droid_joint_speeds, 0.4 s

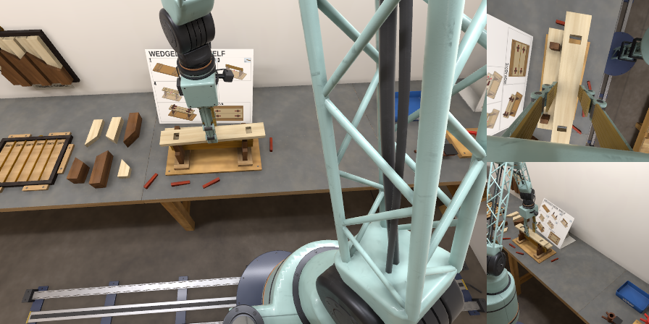R joints -30 28 129 -3 23 122, 528 279 192, 1 -2 -100, -100 -3 -1, 57. Torso joints 227. Base. Camera 47 206 780, 51 -4 -86, -7 -100 0

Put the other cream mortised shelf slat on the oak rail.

[-0.03, 0.06, 0.00, 0.02, -0.06, 0.07, 0.73, 0.000, 0.000, 0.000, 0.000]
